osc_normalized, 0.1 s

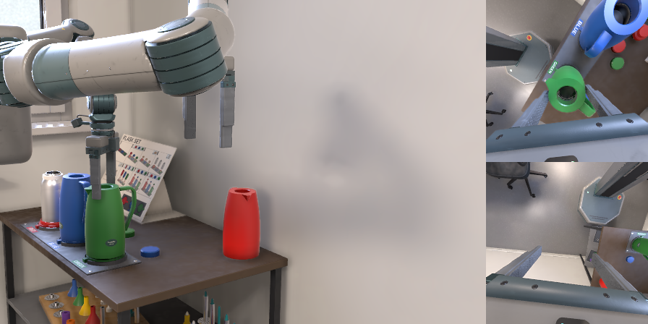R 397 -390 445, 0 0 -100, 0 100 0, 128. L 400 178 213, 0 0 -100, 71 70 0, 93. Base. Camera -244 -1421 626, 57 80 -19, 82 -58 2

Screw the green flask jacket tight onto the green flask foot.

[0.000, -0.002, -0.001, 0.000, 0.000, 0.000, -1.00, 0.001, 0.003, 0.000, 0.003, -0.002, -0.297, -0.29, 0.000, 0.000, 0.000]
